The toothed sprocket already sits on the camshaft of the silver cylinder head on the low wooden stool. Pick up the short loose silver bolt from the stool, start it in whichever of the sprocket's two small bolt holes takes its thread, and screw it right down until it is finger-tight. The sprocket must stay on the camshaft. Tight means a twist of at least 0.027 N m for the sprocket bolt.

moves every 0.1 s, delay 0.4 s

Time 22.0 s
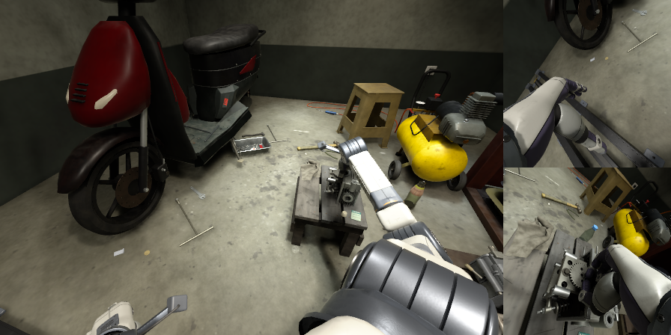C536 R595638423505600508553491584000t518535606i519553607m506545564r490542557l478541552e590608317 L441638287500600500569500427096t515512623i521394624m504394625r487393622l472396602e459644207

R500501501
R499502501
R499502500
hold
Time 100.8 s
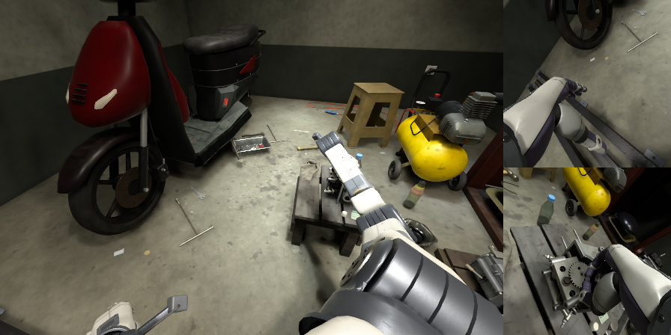C536 R595640423506600505596492526000t517535606i519555608m507543567r490541560l479540554e577605331 L441638287500600500569500427096t515512623i521394624m504394625r487393622l472396602e459644207

R500500500500496500500t500501499r500500501l500500501
R501500501499480499500t500501500i500499500m500500501r500500501l500500501
R501500502497461499500t500499500i500501500
R501500501496449498500t500497500i500503499
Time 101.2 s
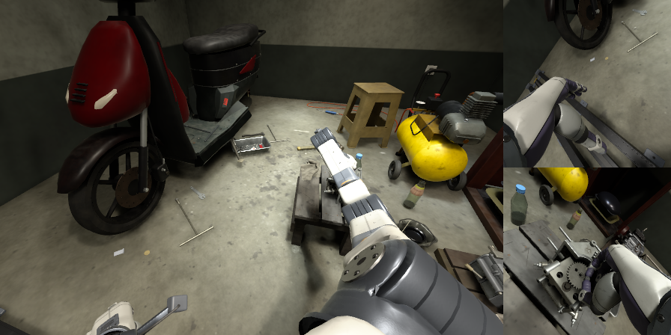C536 R594640422507600505599492506000t518535606i519555608m507544564r490542557l478542552e572604335 L441638287500600500569500427096t515512623i521394624m504394625r487393622l472396602e459644207

R501500501496445497500t500497500
R500499502497446497500i500502500e537495469
R500499502497450498500t500498500
R500499501499468499500
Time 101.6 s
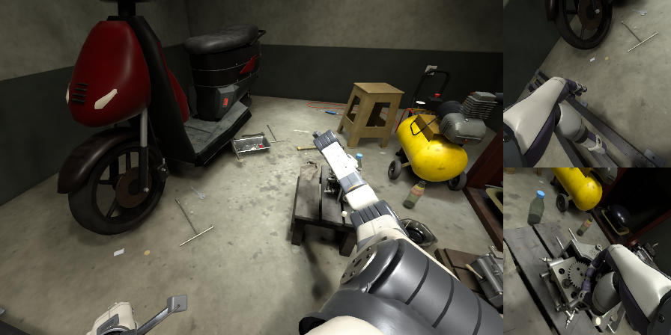C536 R595640422507600505597492524001t518534606i519556608m507545564r490542558l478542552e578606330 L441638287500600500569500427096t515512623i521394624m504394625r487393622l472396602e459644207

Rt500501500i500502500m500499504r500498503l501498503
Rt500502500m500499507r500499505l500499503
R500500500500500500500m499499507r500499503l501497504
Rm499500505r500500502l501498503
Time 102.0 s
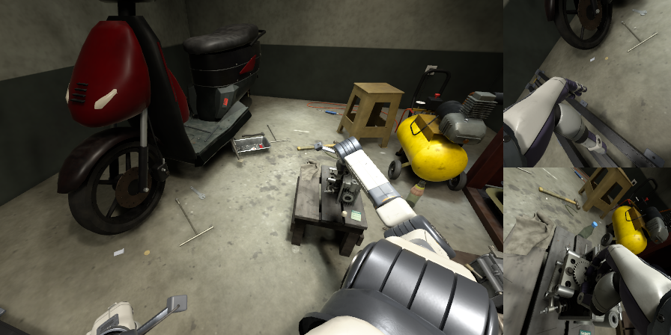C536 R595640423507600504548493587005t518531606i519559608m507545564r490542557l478542552e592604318 L441638287500600500569500427096t515512623i521394624m504394625r487393622l472396602e459644207

Rt500505500i500495500m500500504r500499505l501499504
hold
Ri500495500
Rt500498500i501495500
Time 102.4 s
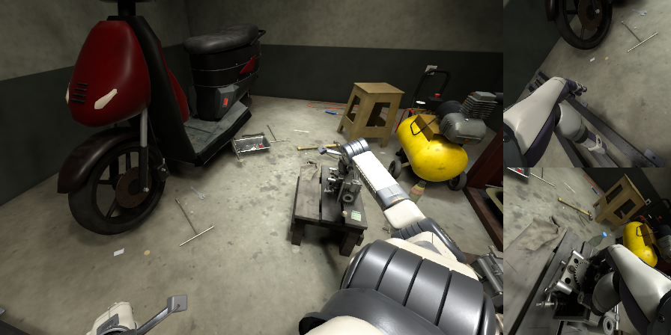C536 R595640423507600505537492592004t518532606i519561608m507543571r490541561l478540555e594604316 L441638287500600500569500427096t515512623i521394624m504394625r487393622l472396602e459644207

Rt500500499i500498499m500500499r500501500
Rt501503497i501497497m500500497r500501498l500501498
R500501500r500500497
Rt500503499i500497499m500500497l501500497
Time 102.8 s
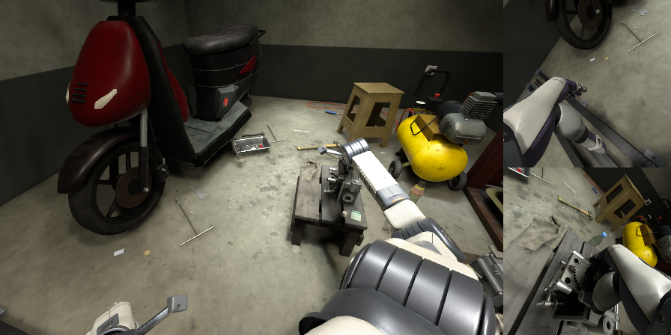C536 R595639423507600505537492593000t517535607i519556609m507543574r490540566l479539559e594604316 L441638287500600500569500427096t515512623i521394624m504394625r487393622l472396602e459644207

R500500500501511501500m500500497r500500497l500500498
R500500499502530502500m500500497r500500497l500500498
R500501499503546502500m500500497l500501498
R500501498503553503500r499501498
R499500498503554503500t501504499i501497498m500501498l500501498
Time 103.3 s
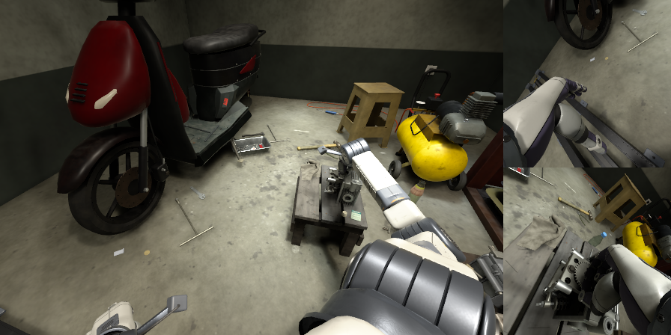C536 R595640423507600505538492592000t518535606i519555608m507543571r491540563l479539557e594604316 L441638287500600500569500427096t515512623i521394624m504394625r487393622l472396602e459643207

R499500499503554502500t501504498i501496497m500501498r500501498
R499500499502542501500t501505498i501495497m500500497r500501497l500501498
R499499499501522500500m500500497l500501498
Rt501506497i501494497m500501498r500501498
